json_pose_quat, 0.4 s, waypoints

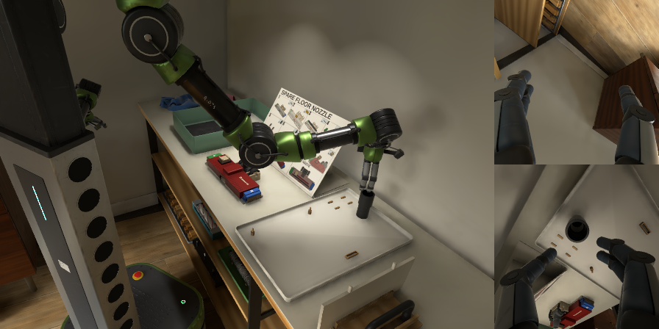R 457 -697 927, 0 0 -100, -96 -27 0, 60, tips 0 -39 146, 12 38 147, -12 38 146. L 282 427 853, 33 34 -88, -94 6 -33, 126, tips 0 75 145, 12 -74 147, -12 -74 147. Base. Camera -496 -797 1529, 74 41 -53, 50 -86 2
{"right": {"position": [0.457, -0.697, 0.927], "rotation": [0.001, -0.797, 0.604, 0.000], "gripper": 0.060, "thumb": [0.000, -0.039, 0.146], "index": [0.012, 0.038, 0.147], "middle": [-0.012, 0.038, 0.146]}, "left": {"position": [0.282, 0.427, 0.853], "rotation": [0.248, -0.685, 0.685, 0.004], "gripper": 0.126, "thumb": [0.000, 0.075, 0.145], "index": [0.012, -0.074, 0.147], "middle": [-0.012, -0.074, 0.147]}, "base": [0.000, 0.000, 0.000]}

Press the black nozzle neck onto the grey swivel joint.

{"right": {"position": [0.458, -0.716, 0.918], "rotation": [-0.001, -0.789, 0.614, -0.003], "thumb": [0.000, -0.039, 0.145]}}
